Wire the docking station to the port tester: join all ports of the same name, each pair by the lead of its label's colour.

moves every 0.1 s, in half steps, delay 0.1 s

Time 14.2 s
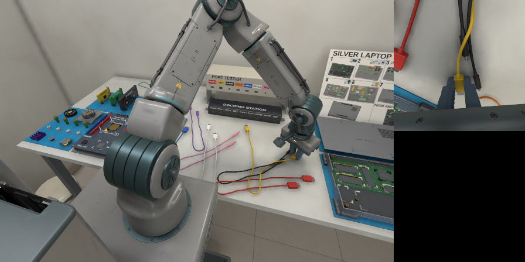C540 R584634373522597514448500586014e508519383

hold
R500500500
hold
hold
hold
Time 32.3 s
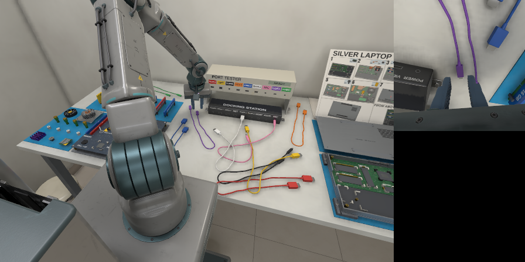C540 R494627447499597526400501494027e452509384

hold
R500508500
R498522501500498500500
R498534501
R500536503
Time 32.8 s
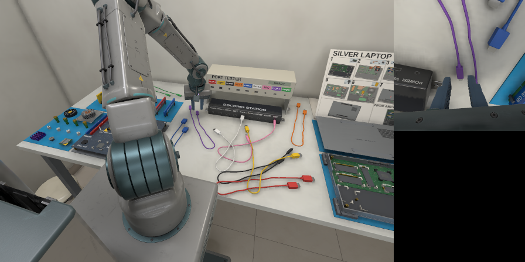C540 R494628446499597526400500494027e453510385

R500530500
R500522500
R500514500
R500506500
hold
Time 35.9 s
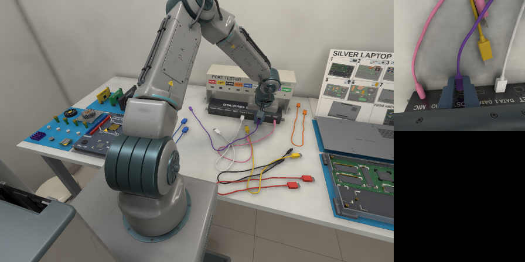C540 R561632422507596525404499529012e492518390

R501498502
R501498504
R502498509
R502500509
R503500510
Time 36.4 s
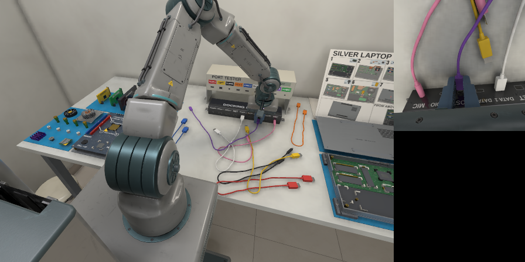C540 R561632423507596525404499529012e492519390

R503498510
R504500512
R504500515
R505500516
R506500521
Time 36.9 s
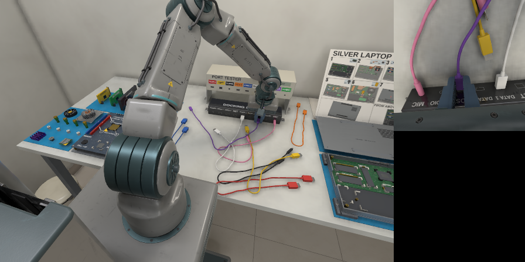C540 R562632424506597524404499529012e492520391

R507500522
R508500524
R508500524
hold
hold
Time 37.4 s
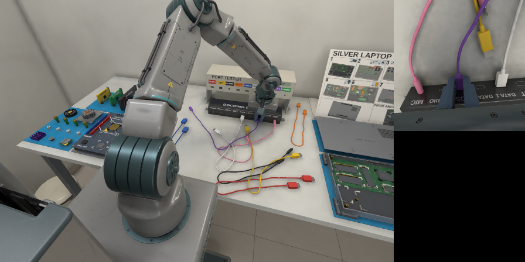C540 R562632425506597524404499529012e492521391

R502500509
R500500500
R499500498
hold
hold
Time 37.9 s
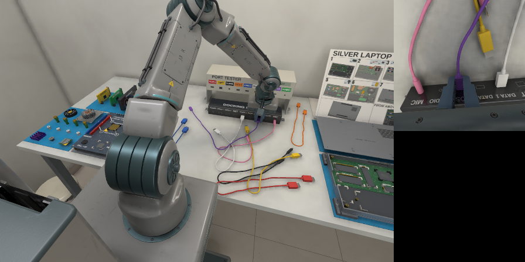C540 R562632425507596525404500529012e493520390

R498500501500500500510
R500500503500500500507
R500498503
R500494500
R502484499
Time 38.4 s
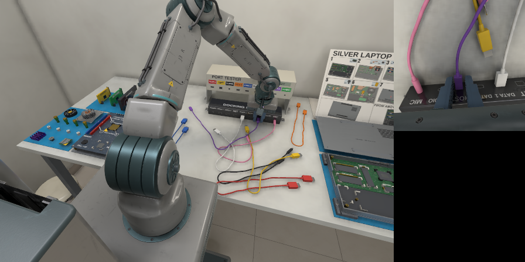C540 R562632425507596525404500529019e492520390

R498472497500498500510
R486460488500492500500e482472486
R470456473500482500500e476458475
R449470453499466498500
R437490440499456498500
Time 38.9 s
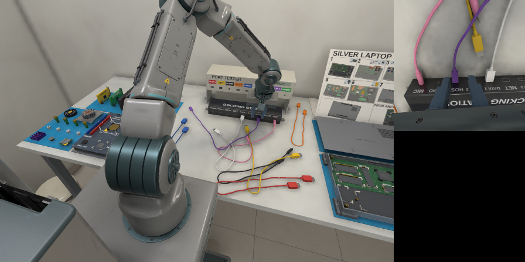C540 R559624423506596526403500523029e489514387

R445512447497464500500
R462524463498480501500
R481522484498492501500
hold
R502500499500500500500
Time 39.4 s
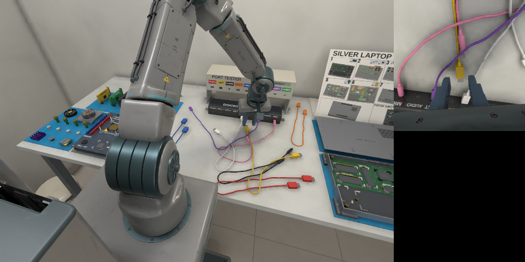C540 R548626412500597526400500499029e489506381

hold
R500500500
R498508501500502500500
R498524504500504500500
R498536504500506500500
R500538503e512524519
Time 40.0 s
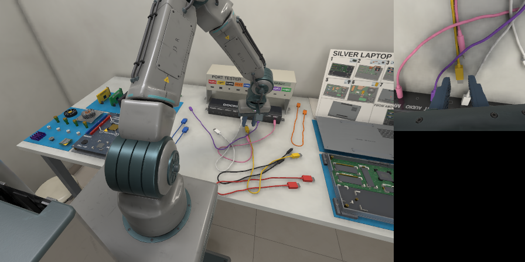C540 R548628412500597526400500500029e490507382

R498530501e509520516
R500522500e508516511
R500514500
hold
hold
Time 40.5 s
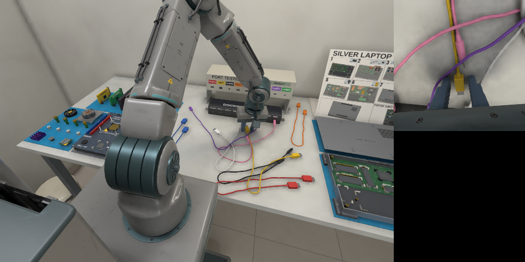C540 R547635413501597526400500502029e492511385

R500504500500500500471
hold
hold
hold
hold
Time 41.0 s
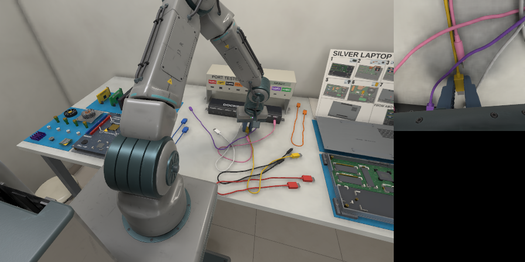C540 R547635413500597526400500501014e492511385

hold
hold
R495468506500506500500
R484438519500516500500
R452442549500530500500e421474495
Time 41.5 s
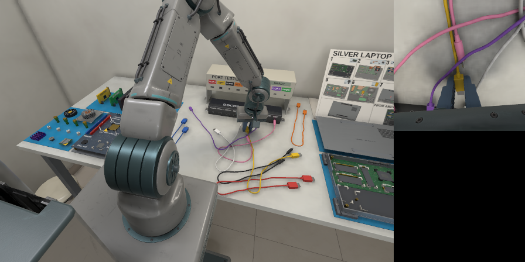C540 R547634413501597526400500503014e491510384

R428478574500540500500e408502517
R440522573500532500500e431526532
R472542549500520500500
R496536521
hold
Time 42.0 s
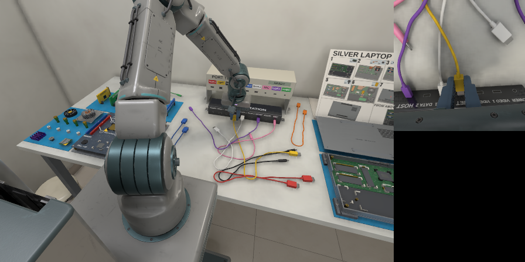C540 R535630427507597525404500527014e475511388

R498502501
hold
hold
hold
R502500503
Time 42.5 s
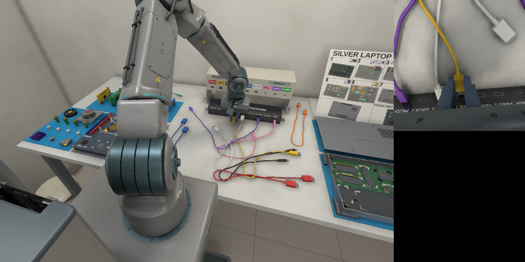C540 R535632428507597525404500528014e475513389

R504500509
R504500512
R504498512
R503500510
R503500510
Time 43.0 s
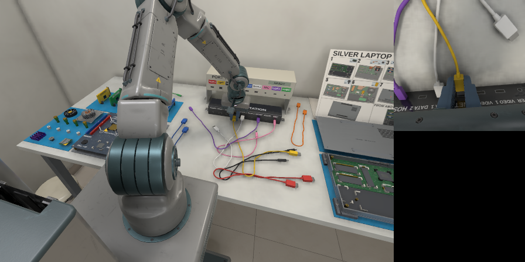C540 R536632430507597525404500528014e475514389

R504500512
R504500512
R505500514
R504500515
R506500518
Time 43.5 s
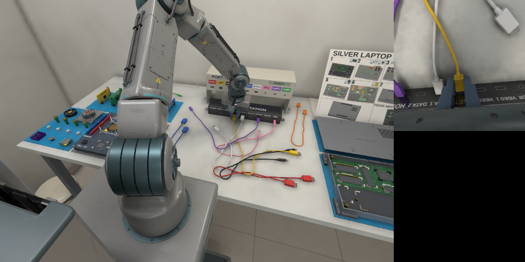C540 R537632432507597525404500528014e475515390

R506500521
R507500522
R507500522
hold
hold
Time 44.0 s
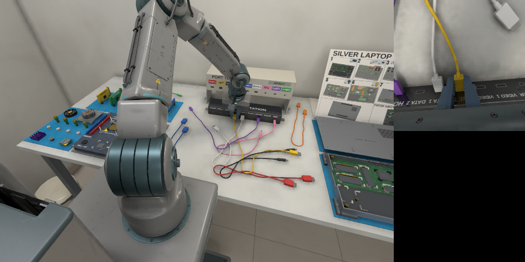C540 R537632433506597523404499528014e475516391

R503500508
R502500499
R499500496
hold
hold
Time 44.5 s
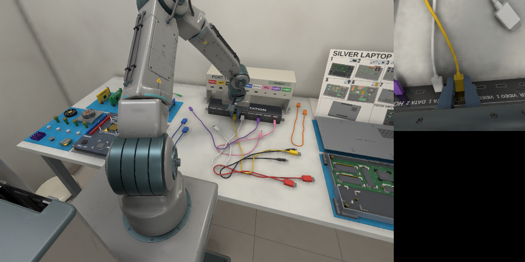C540 R537632433507597525404500528014e476515390

R500500500500500500510
R500500500500500500507
R500498500
R500494500
R500484500
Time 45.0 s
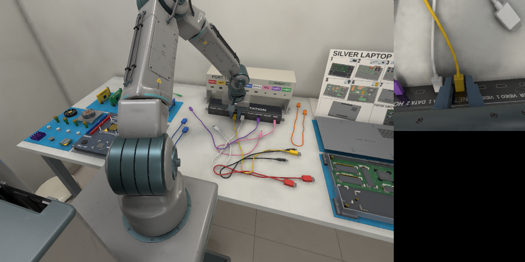C540 R537632433507596525404500528021e476515390

R504472499500500500509
R523458490502502499500e498482487
R546452478503504500500e512480483
R579460463504506499500e541482481
R605472450508506497500e567488482
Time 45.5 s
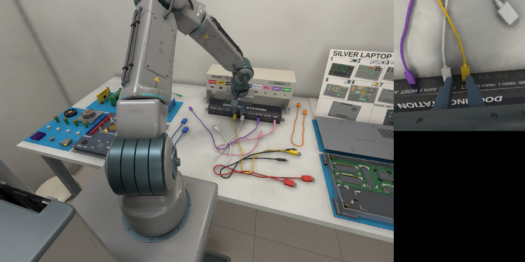C540 R541625431508596526404500530021e476511388

R621480444510510497500e578494481
R622482443512510496500e582500479
R625484446512512496500e583506477
R628484454512512493500e583514480
R632484473511512494500e582528488
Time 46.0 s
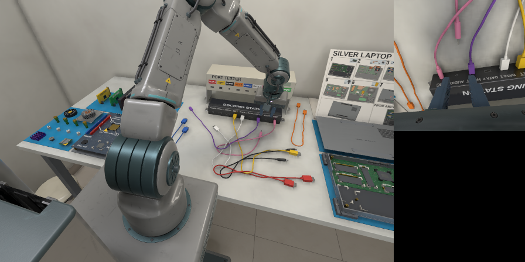C540 R570619418513593533407500537030e495510383

R634486494511510494500e579542495
R631490524509510496500e577558502
R622492548509508496500e572572509
R610494570e568584511
R602498581e572598509
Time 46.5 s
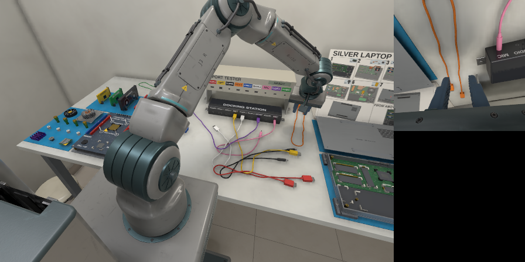C540 R603616418520590540411500545030e515522382

R586514593e569610505
R565532599e566622501
R536548581
R516556551
R502540523
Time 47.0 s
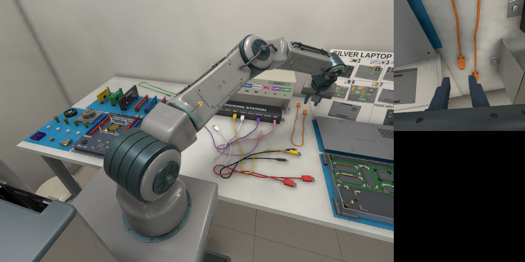C540 R622619438520590540411500546030e531550382

R500520510503500500500
hold
R500500500
hold
R496504501
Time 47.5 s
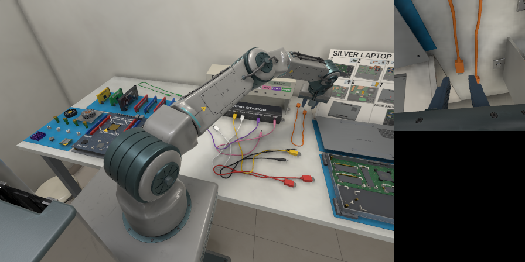C540 R623626442520589541411499546030e533555382

R496520498499498498500
R496532498
R496538498
R499532498
R500524500
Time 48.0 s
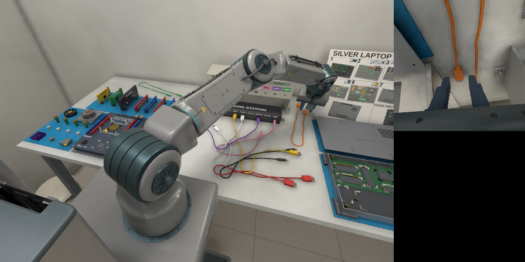C540 R622631442520589540411500545030e533557383

R500516500
hold
hold
R500504500500500500470
hold
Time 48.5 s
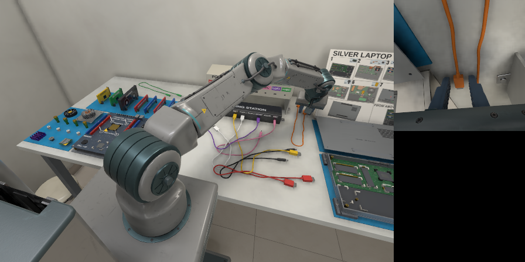C540 R622634442521589541411500545030e533558383

hold
hold
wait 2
R505464496
R506426488
R489396463e468410504
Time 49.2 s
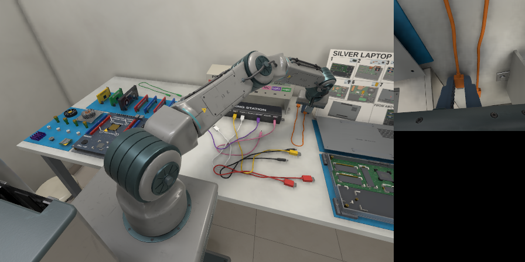C540 R623630442521589541411500545015e533557382

R462406436e443382511
R433438421e425370507
R408474412e422378499
R389502413e420392493
R376510418
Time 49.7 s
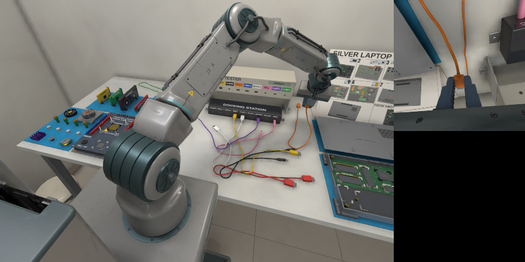C540 R609615425521589541411500545015e520530383

R366514428
R363514435
R363514438e431426469
R366512438
R366512438497498500500
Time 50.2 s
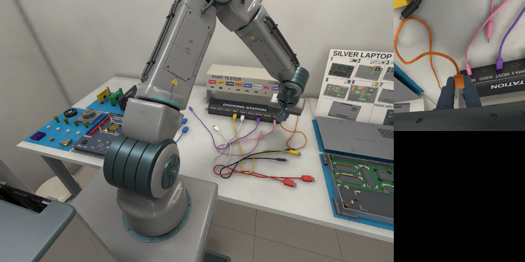C540 R576618408521589542411500545015e502507376

R368510442497494500500
R373510461498490501500
R384510490498488501500
R437510545498486501500
R498510597498484501500
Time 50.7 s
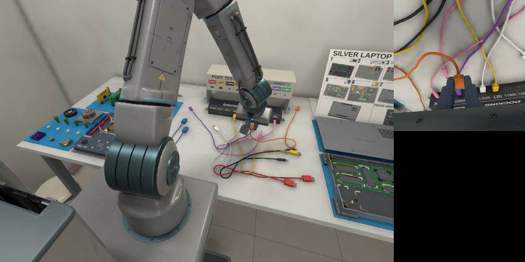C540 R545620399518589542408501539015e488494368

R538524619500486500500
R542540609500490500500
R527550572502494499500
R516552541502496499500e517554545
R508536514
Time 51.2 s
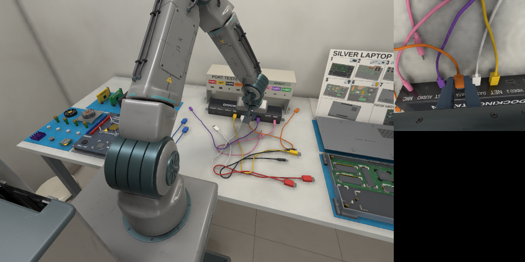C540 R551628423514589543405501530015e491506380

hold
R500500500
hold
hold
R500500503
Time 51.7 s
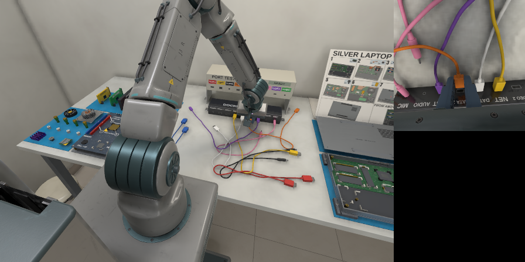C540 R552631424514589544404501529015e492510383

R502500506
R504500509
R506500511
R503498510
R503500510
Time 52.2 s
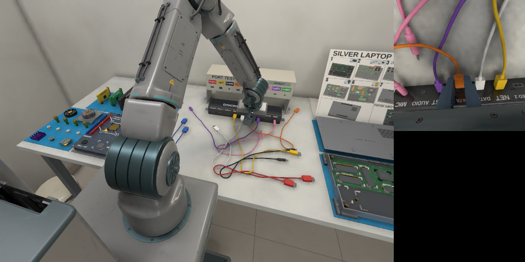C540 R553631426514589544404501529015e493511384

R504500512
R505500514
R505500516
R504500519
R507502522
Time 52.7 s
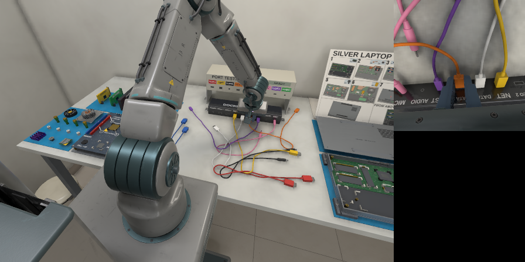C540 R553631427514589543404501529015e493511384

R507502525
R506502521
hold
hold
R502502509
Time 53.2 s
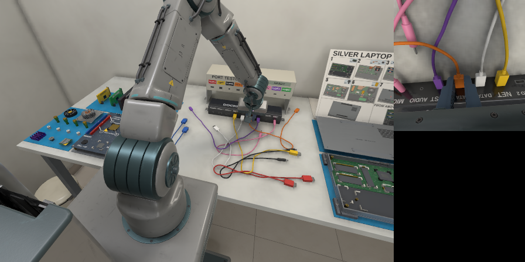C540 R554631428514590542404501529015e493512385

R500502500
R499500498
R499500498
hold
hold
R498500501500500500510
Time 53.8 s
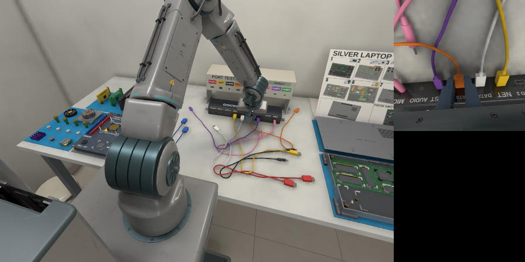C540 R554631428514589544404501529015e493511384

R498500501500500500507
hold
R502496499
R502484499
R504472499500500500508
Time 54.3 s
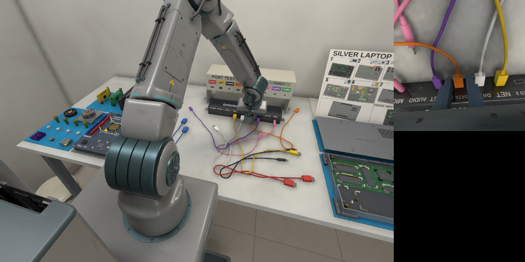C540 R553631428514589544404501529022e493511384

R521460492496502501500
R546460481489506506500e499494496
R579470465479514508500e509524518
R603488454470520513500e522556539
R611502448465522517500e543576543
